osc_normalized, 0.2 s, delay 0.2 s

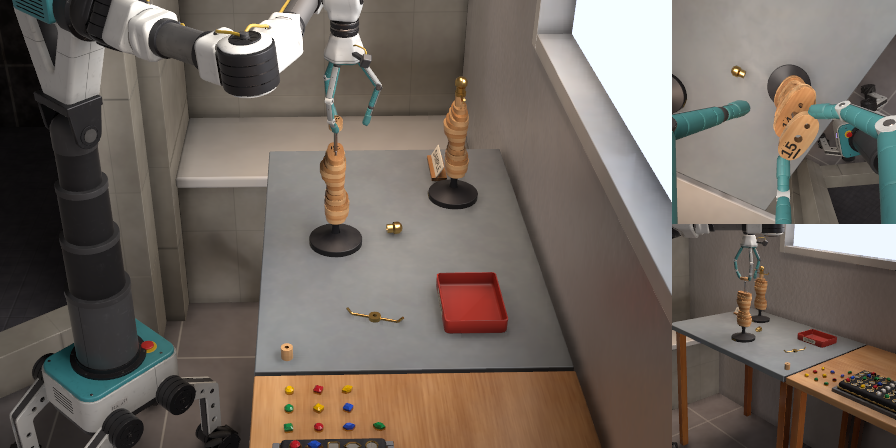R 369 -495 316, 0 1 -100, -71 71 0, 68, tips 0 -47 200, 32 17 200, -33 18 200. Base. Camera -1046 -1783 1285, 62 57 -54, 68 -73 0

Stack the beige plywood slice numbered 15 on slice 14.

[-0.002, -0.002, -0.023, 0.002, 0.001, 0.014, 0.40, 0.000, 0.000, 0.000, 0.000, 0.000, 0.000, 0.000, 0.000, 0.000, 0.000, 0.000, 0.000]
